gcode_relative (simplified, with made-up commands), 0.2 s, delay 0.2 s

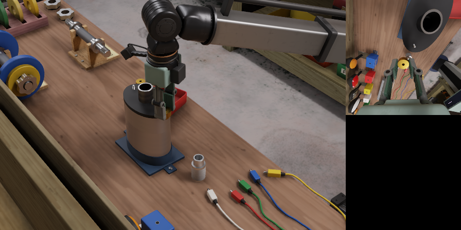R 911 -336 207, 0 0 -100, -92 -39 0, 27. Camera 1491 504 1011, -45 -63 -63, -80 60 -2

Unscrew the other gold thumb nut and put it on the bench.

G91 G1 X3.9 Y11.9 Z-21.2 A-0.1 B0.0 C-19.4 S22.7
